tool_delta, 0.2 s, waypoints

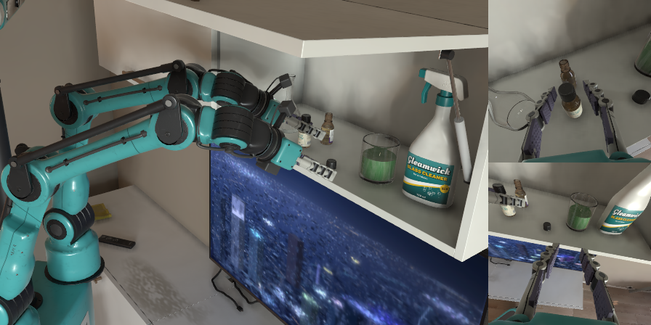R 166 490 1025, 69 53 49, 58 0 -82, 44. L 180 502 1278, 81 48 34, 38 0 -92, 56. Camera 2141, 1 42 91, 100 -3 0

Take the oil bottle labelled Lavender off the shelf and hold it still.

R500500500 L503500517501500500500
